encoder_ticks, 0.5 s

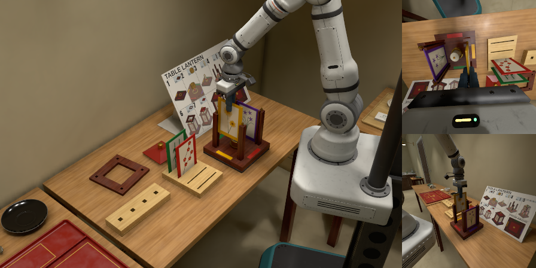R joints 12 13 129 0 37 12, 434 -80 245, 0 0 -100, 40 92 0, 2. Torso joints 590. Base. Camera 150 1284 1193, 22 -76 -61, -96 -28 0
2185,2201,3520,2049,2474,2180,2,590,0,0,2048

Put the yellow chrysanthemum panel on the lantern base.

2186,2304,3547,2050,2341,2179,0,590,0,0,2048
